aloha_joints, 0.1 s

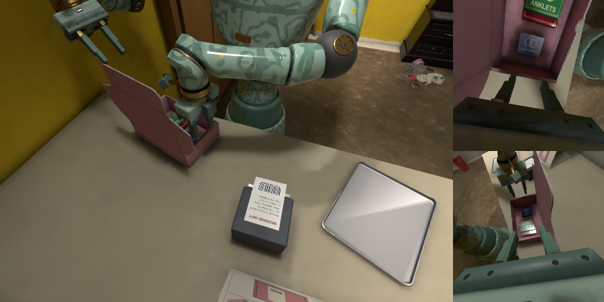R joints 41 34 -15 95 126 -120 -14, 494 -201 250, 4 72 -70, 100 -6 -1, 44. L joints 59 16 -67 83 94 -117 4, 481 68 101, -1 -1 -100, -100 6 1, 50. Torso joints 371. Base. Camera 775 358 546, -48 -35 -81, -55 84 -3
[1.032, 0.283, -1.164, 1.455, 1.643, -2.050, 0.074, 0.46, 0.711, 0.588, -0.262, 1.654, 2.200, -2.097, -0.238, 0.40, 0.371, 0.000, 0.000, 0.000]

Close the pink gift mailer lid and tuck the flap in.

[0.970, 0.427, -0.975, 1.541, 1.738, -1.907, -0.141, 0.28, 0.712, 0.587, -0.261, 1.649, 2.201, -2.098, -0.240, 0.40, 0.371, 0.000, 0.000, 0.000]
